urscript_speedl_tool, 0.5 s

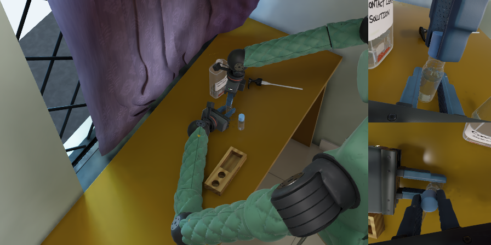R 95 1768 1334, -16 97 -18, 30 22 93, 22. L 95 1828 1335, 62 31 72, 76 0 -65, 24. Base. Camera 1860, -4 82 57, 100 5 0

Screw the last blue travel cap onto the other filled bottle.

speedl(in_tool([0.004, -0.006, 0.003, -0.36, -0.15, 0.00]), a=5) # right
rq_move(255) # right
speedl(in_tool([0.000, 0.000, -0.001, 0.00, 0.00, 0.00]), a=5) # left
rq_move(255) # left
set_base([0.000, 0.000, 0.000])
